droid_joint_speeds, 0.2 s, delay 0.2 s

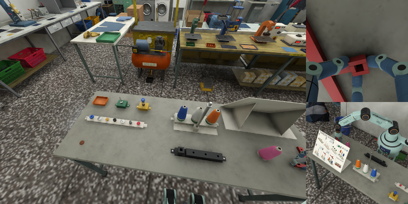R joints 57 52 72 10 51 -101, 313 -524 815, 0 0 -100, 79 62 0, 26, tips 0 -22 147, 21 13 146, -14 9 146. Torso joints 239. Base. Camera 51 222 1483, 65 10 -76, 15 -99 0

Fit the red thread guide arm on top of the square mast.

[0.03, -0.20, 0.01, -0.02, 0.19, -0.17, 0.92, 0.000, 0.000, 0.000, 0.000, 0.000, 0.000, 0.000, 0.000, 0.000, 0.000, 0.000, 0.000, 0.00]
